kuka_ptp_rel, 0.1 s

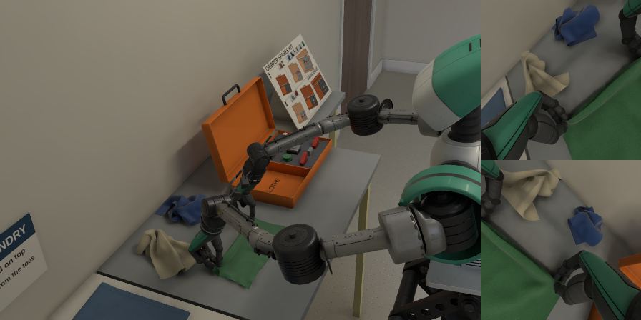R joints 87 17 -98 58 76 -62 40, 614 -73 826, -33 -3 -94, 94 9 -34, 1, tips 16 41 123, 23 56 125, 6 57 124, -10 43 57, -22 41 52. L joints 80 28 -85 63 69 -66 33, 614 148 825, -34 3 -94, -94 9 34, 0, tips 16 -43 123, 23 -56 125, 5 -55 124, -10 -43 57, -21 -41 52. Torso joints 258. Base. Camera 9 1129 1838, 39 -76 -51, -90 -43 -6

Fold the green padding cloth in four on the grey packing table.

R: PTP_REL {A1 -0.13, A2 0.50, A3 -0.31, A4 0.84, A5 -0.89, A6 0.95, A7 0.83}
R: GRIP(30.8)
R: SET_thumb({thumb_x 0.1, thumb_y -5.2, thumb_z 0.0})
R: SET_index({index_x 0.0, index_y 4.2, index_z 0.0})
R: SET_middle({middle_x 0.2, middle_y 3.5, middle_z 0.1})
R: SET_little({little_x 0.0, little_y 0.6, little_z 2.7})
L: PTP_REL {A1 0.17, A2 0.56, A3 -1.09, A4 0.74, A5 0.07, A6 1.68, A7 0.78}
L: GRIP(30.8)
L: SET_thumb({thumb_x -0.1, thumb_y 5.4, thumb_z -0.1})
L: SET_index({index_x -0.5, index_y -4.3, index_z -0.9})
L: SET_middle({middle_x 0.2, middle_y -4.6, middle_z 0.0})
L: SET_ring({ring_x 0.1, ring_y 0.2, ring_z 1.9})
L: SET_little({little_x 0.1, little_y 0.2, little_z 1.4})
SET_torso({t1 1.2})
